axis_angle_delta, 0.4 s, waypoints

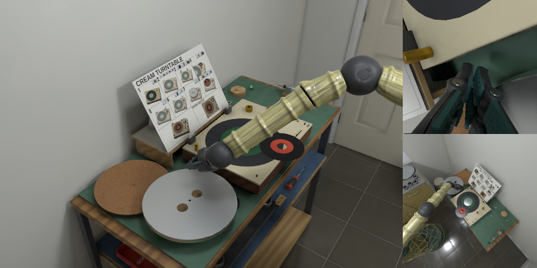R 1031 57 91, 63 -31 -71, -44 61 -66, 4. Base. Camera 414 934 1042, 45 -66 -60, -83 -55 -1

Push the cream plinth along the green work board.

position: -0.3 -2.0 0.0; gripper: 0.7
base: 0.0 0.0 0.1
